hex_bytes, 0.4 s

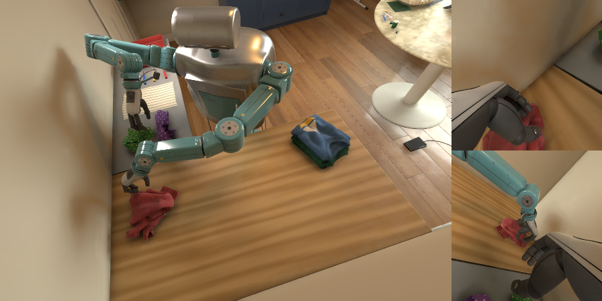R -398 623 571, 0 100 0, -20 0 -98, 41, tips 15 19 124, 21 75 125, 4 75 125. L -430 760 355, 0 100 -1, 94 0 33, 30, tips 15 -24 125, 21 -70 125, 4 -70 125. Base. Camera 818, -10 83 55, 99 12 0

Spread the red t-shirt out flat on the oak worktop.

80080080080080080090D80080080080080080080080080081980281B800800800AE6800800800800800800800800800800800800
